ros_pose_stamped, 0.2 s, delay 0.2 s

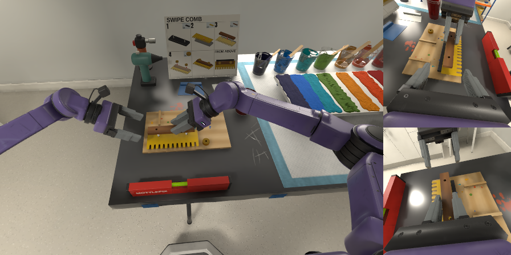R 520 13 71, 1 79 -62, 100 -1 0, 27. L 522 140 79, 0 -82 -57, -100 0 0, 80. Base. Head -5 52. Camera 125 -6 567, 61 -5 -79, -9 -100 0
right_pose: {position: {x: 0.5198, y: 0.0131, z: 0.0709}, orientation: {x: -0.639, y: -0.632, z: -0.312, w: 0.309}}
right_gripper: {position: 0.0268}
left_pose: {position: {x: 0.5221, y: 0.1401, z: 0.0789}, orientation: {x: 0.625, y: -0.627, z: 0.327, w: 0.329}}
left_gripper: {position: 0.0799}
base: {forward: 0.0000, left: 0.0000, turn_left: 0.000}
head: {pan: -0.087, tilt: 0.909}

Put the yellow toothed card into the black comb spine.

right_pose: {position: {x: 0.5201, y: 0.0128, z: 0.0692}, orientation: {x: -0.638, y: -0.632, z: -0.312, w: 0.309}}
right_gripper: {position: 0.0000}
left_pose: {position: {x: 0.5220, y: 0.1397, z: 0.0788}, orientation: {x: 0.626, y: -0.627, z: 0.326, w: 0.329}}
head: {pan: -0.085, tilt: 0.906}
